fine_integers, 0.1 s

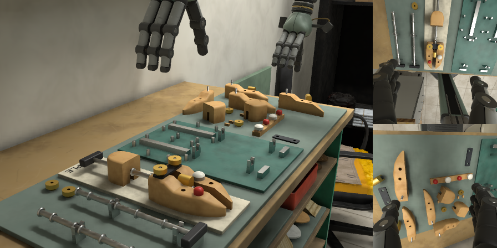R 446 -386 1067, 3 27 -96, -2 96 27, 126, tips 0 -75 145, 23 74 147, 0 74 147, -23 74 147. L 439 206 1191, 0 0 -100, 0 -100 0, 126, tips 0 76 145, 23 -74 147, 0 -74 147, -23 -74 147. Base. Camera 52 790 1320, 51 -79 -34, -84 -54 1
44640,-38569,106668,-276,30806,4216,12610,0,-7533,14508,2303,7366,14673,0,7366,14673,-2303,7366,14673,43904,20650,119062,-31410,-15,34,12610,0,7574,14486,2303,-7404,14655,0,-7404,14655,-2303,-7404,14655,0,0,0

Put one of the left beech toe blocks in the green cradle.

45343,-38333,106346,-1514,30937,3353,12610,0,-7528,14510,2303,7360,14675,0,7360,14675,-2303,7360,14675,43871,20638,119044,-31423,-11,49,12610,0,7574,14486,2303,-7404,14655,0,-7404,14655,-2303,-7404,14655,-1,2,1
